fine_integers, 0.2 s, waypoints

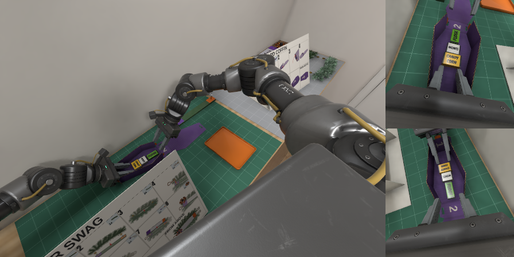R 548 -132 930, -6 59 -81, 99 10 0, 45. L 530 25 879, 9 -72 -69, -99 -12 -1, 30. Base. Head -31 51. Camera 113 -40 1549, 54 -33 -78, -52 -85 0
54801,-13189,93019,-17502,-19412,-5705,4517,52992,2498,87902,18598,-16602,7976,2983,0,0,0,-5497,8907

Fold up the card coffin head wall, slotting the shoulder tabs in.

55016,-14090,92765,-17973,-20058,-4867,7797,52907,2691,87028,18721,-16676,7811,2984,2,-5,-3,-5488,8907
